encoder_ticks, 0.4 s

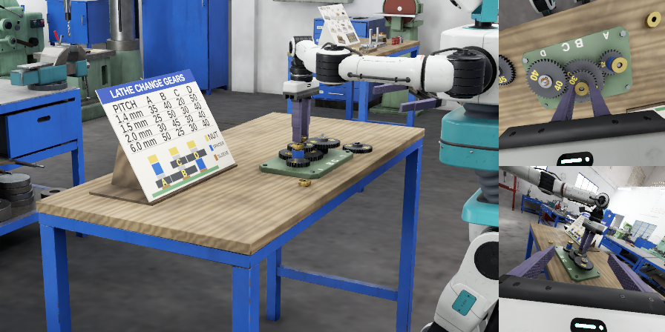R joints -13 6 35 137 96 -84 117, 366 -179 1035, 56 82 -7, 81 -54 22, 128. L joints 90 8 -87 62 -91 92 -131, 555 37 940, 0 0 -100, 8 100 0, 32. Torso joints 360. Base. Camera -395 2007 1441, 48 -84 -26, -87 -50 0
1901,2122,2451,3605,3145,1092,3378,128,3073,2143,1057,2748,1011,3100,554,32,360,0,0,2048

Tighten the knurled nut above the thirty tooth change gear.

1901,2122,2451,3605,3144,1092,3379,128,3074,2142,1055,2746,1013,3102,291,20,360,0,0,2048
